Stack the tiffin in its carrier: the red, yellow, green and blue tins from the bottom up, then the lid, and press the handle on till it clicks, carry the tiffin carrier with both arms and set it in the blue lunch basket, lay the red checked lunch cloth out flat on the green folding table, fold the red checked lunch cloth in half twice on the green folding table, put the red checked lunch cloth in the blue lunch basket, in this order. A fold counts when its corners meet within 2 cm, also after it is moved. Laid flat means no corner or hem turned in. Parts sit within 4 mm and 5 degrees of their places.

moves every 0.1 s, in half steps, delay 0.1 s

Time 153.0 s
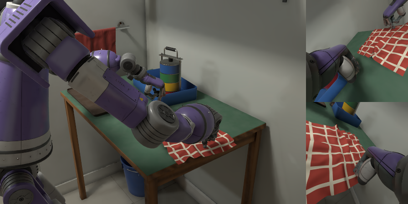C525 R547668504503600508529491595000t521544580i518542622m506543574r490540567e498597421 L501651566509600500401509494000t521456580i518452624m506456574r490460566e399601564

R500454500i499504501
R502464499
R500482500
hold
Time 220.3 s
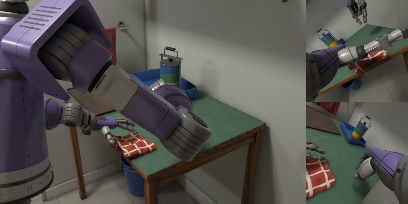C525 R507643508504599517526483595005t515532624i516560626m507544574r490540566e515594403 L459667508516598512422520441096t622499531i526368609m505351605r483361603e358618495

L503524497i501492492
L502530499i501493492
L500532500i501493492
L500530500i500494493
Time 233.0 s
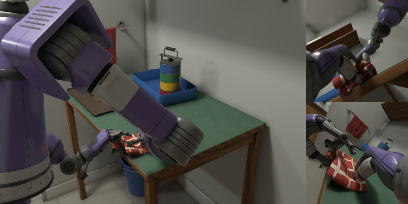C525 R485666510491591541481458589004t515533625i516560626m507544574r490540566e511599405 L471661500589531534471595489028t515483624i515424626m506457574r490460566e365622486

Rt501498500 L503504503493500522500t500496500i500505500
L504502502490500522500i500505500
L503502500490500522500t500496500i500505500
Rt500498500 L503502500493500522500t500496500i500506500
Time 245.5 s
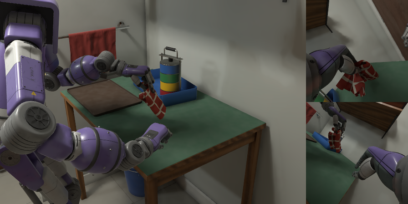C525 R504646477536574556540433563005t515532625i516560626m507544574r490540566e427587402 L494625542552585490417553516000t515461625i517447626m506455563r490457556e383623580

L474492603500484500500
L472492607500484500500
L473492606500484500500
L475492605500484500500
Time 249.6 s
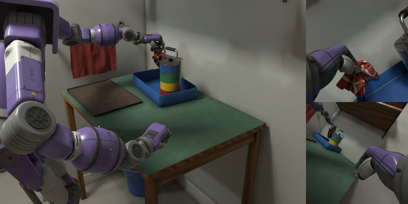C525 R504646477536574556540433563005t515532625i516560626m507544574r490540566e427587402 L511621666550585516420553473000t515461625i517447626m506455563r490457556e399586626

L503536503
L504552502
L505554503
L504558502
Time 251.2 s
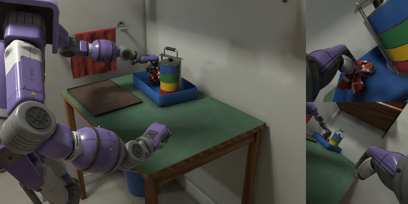C525 R504646477536574556540433563005t515532625i516560626m507544574r490540566e427587402 L504650655541590514415543472000t515461625i517447626m506455563r490457556e395599618

L484528479496500511500
L486528481496500511500
L487530482498500510500
L488530484498500510500
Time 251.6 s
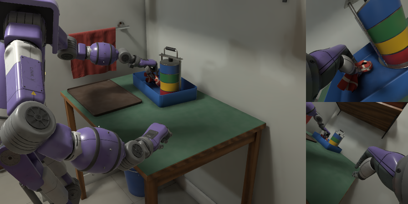C525 R504646477536574556540433563005t515532625i516560626m507544574r490540566e427587402 L500655651534593512412536470000t515461625i517447626m506455563r490457556e394601616

L488530484496500511500
L490528485495500510500
L491524487497500508500
L493514492
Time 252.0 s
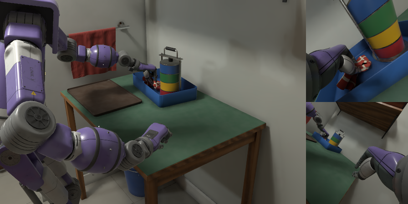C525 R504646477536574556540433563005t515532625i516560626m507544574r490540566e427587402 L498661648528595510410530470000t515461625i517447626m506455563r490457556e394602614

L497506497
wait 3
Li506530485
Lt503478490i504521490m500500502r500501502
Lt501496497i500502498m500500506r500502506
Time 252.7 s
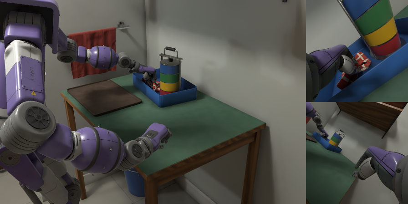C525 R504646477536574556540433563005t515532625i516560626m507544574r490540566e427587402 L497663647527596509409528470000t515461625i516448626m506455563r490457556e394603614

Lt501509499i499489499m500503509r500503507
Lt500511500i498486500m500501506r500502507
Lt500513501i498485500r500500505
Lt500505500i499494500m500500502
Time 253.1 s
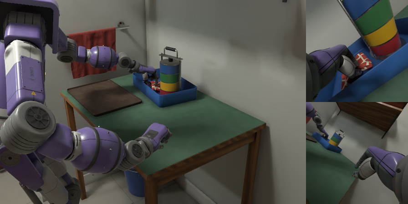C525 R504646477536574556540433563005t515532625i516560626m507544574r490540566e427587402 L497663647527596509409528470010t515471625i515435625m506457571r490460565e394603614

Lm500500502
Lm500500502
Li500501500m500499502
hold
Lm500500501
hold
L500498500
L493492498
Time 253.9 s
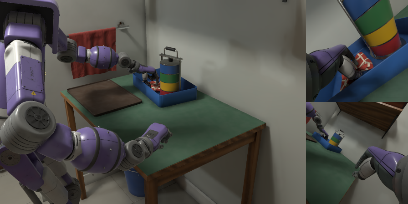C525 R504646477536574556540433563005t515532625i516560626m507544574r490540566e427587402 L497663647527596509409528470012t515472624i515434625m506457574r490460566e394603614

L486482496
L482478495
L485474495
L488462495
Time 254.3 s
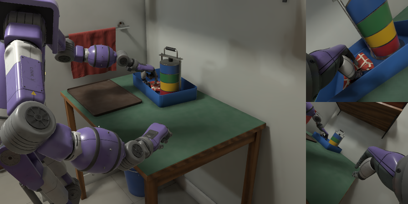C525 R504646477536574556540433563005t515532625i516560626m507544574r490540566e427587402 L495659646527596509409528470012t515472624i515434625m506457574r490460566e390602615

L492448499
L491442508
L490442522
L490452546498498501500
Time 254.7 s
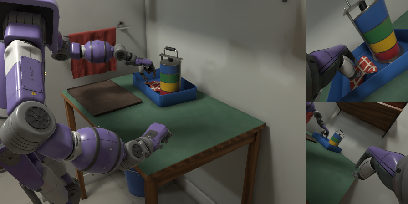C525 R504646477536574556540433563005t515532625i516560626m507544574r490540566e427587402 L492649647527596509409528470012t515472624i515434625m506457574r490460566e385598619

L487470567498496501500
L486480581500496500500
L486484584500496500500
L486484584500496500500
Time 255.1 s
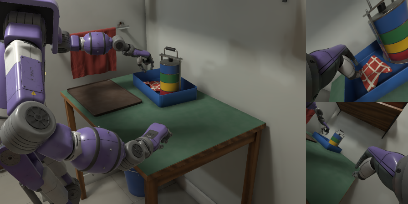C525 R504646477536574556540433563005t515532625i516560626m507544574r490540566e427587402 L490642661526596509410528467012t515472624i515434625m506457574r490460566e387591625

L486484581500496500500
L490488565
L491492545500498500500
L496496522
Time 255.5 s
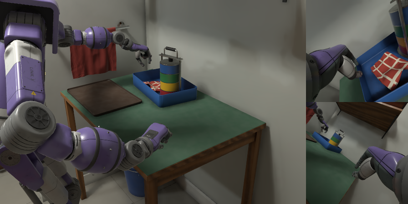C525 R504646477536574556540433563005t515532625i516560626m507544574r490540566e427587402 L487640676526596510410528465012t515472624i515434625m506457574r490460566e390587627

hold
L500500500
hold
L502502499503498500500
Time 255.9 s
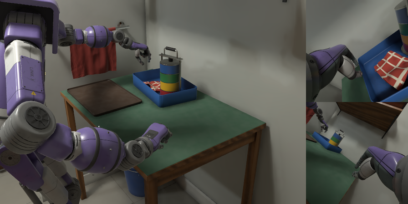C525 R504646477536574556540433563005t515532625i516560626m507544574r490540566e427587402 L487639678526596510410527465012t515472624i515434625m506457574r490460566e391587627

L510508496506496500500
L525516492510494502500
L543526486518490505500
L558532481524488506500
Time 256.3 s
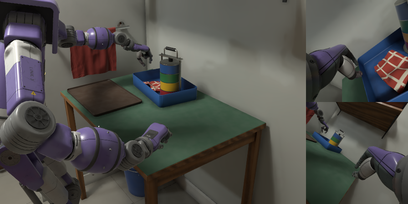C525 R504646477536574556540433563005t515533625i516560626m507544574r490540566e427587402 L491642677523596518412528463012t515472624i515434625m506457574r490460566e395590625

L558538481527488506500
L549542483525488504500
L533552487520492504500
L519556491511496504500
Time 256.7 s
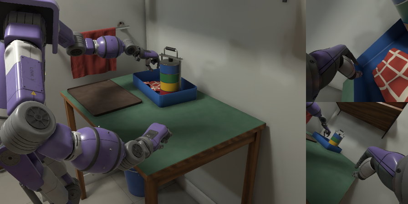C525 R504646477536574556540433563005t515532625i516560626m507544574r490540566e427587402 L501651674518592534413531461012t515472624i515434625m506457574r490460566e407597615

L510556496508500503500
L506550498505500503500
L503542497504500502500
L502532499
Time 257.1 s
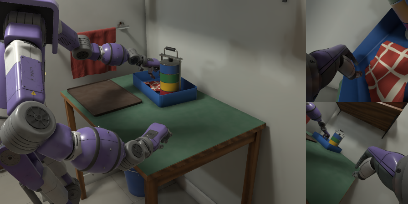C525 R504646477536574556540433563005t515532625i516560626m507544574r490540566e427587402 L503661673516591538413531462012t515472624i515434625m506457574r490460566e414598610

L500528500
L498526501
hold
L500506500
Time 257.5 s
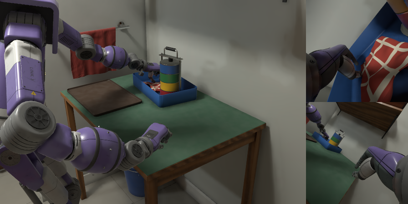C525 R504646477536574556540433563005t515532625i516560626m507544574r490540566e427587402 L503666673516591539413531462011t515472624i515434625m506457574r490460566e418597609

L504504502
L508504503
L511504504t501501501
L510502505
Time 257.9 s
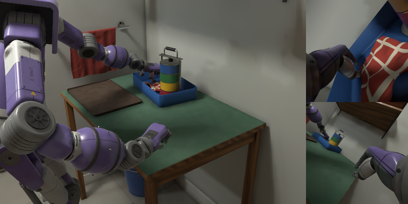C525 R504646477536574556540433563005t515532625i516560626m507544574r490540566e427587402 L504666674516591539413531463011t514471624i515434625m506457574r490460566e422595608

hold
Lt502501501
hold
hold
L500492503t502502500
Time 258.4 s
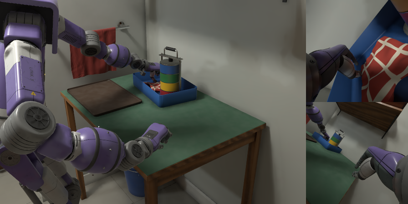C525 R504646477536574556540433563005t515532625i516560626m507544574r490540566e427587402 L505666674516591539413531462011t514471625i515434625m506457574r490460566e424593608

L498480504
L497468505t501501500
L495460504499500498500t500499500
L493444504495500497500t499499500
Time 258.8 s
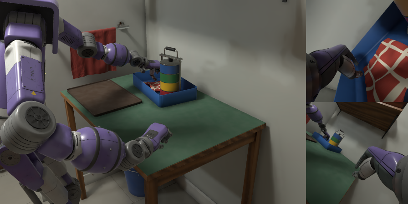C525 R504646477536574556540433563005t515532625i516560626m507544574r490540566e427587402 L504660675516591538413531462012t516473625i515434625m506457574r490460566e417596611

L488428505490500495500
L474422504488502495500
L460422500486504496500
L438434493482506497500
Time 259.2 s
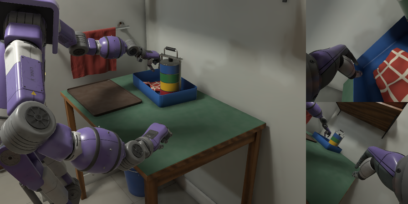C525 R504646477536574557540433563005t515532625i516560626m507544574r490540566e427587402 L500645676519593531413531461012t515472625i515434625m506457574r490460566e403594619

L424452487477510499500
L415466485477512499500
L413468489479512500500
L428476491482510500500
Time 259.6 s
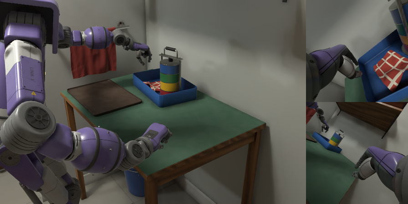C525 R504646477536574557540433563005t515532625i516560626m507544574r490540566e427587402 L483636672522596516411526463012t515472625i515434625m506457574r490460566e383586628

L448482495486508499500
L473492497492504499500
L490496501
hold
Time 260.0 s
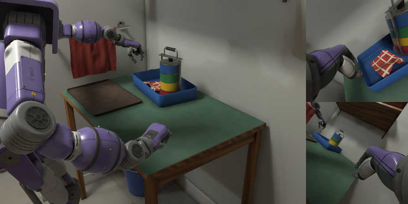C525 R504646477536574556540433563005t515532625i516560626m507544574r490540566e427587402 L476634671523597509410524465012t515472625i515434625m506457574r490460566e376580631

hold
hold
hold
hold
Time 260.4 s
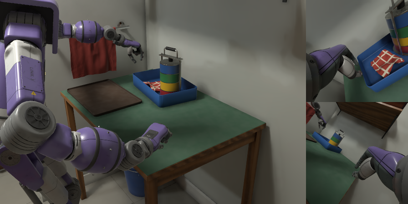C525 R504646477536574556540433563005t515532625i516560626m507544574r490540566e427587402 L476634671522597509410524464012t515472625i515434625m506457574r490460566e376580631

hold
hold
hold
hold
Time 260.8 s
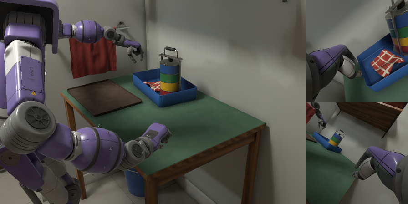C525 R504646477536574556540433563005t515532625i516560626m507544574r490540566e427587402 L476634671522597509410524464012t515472625i515434625m506457574r490460566e376580631

done
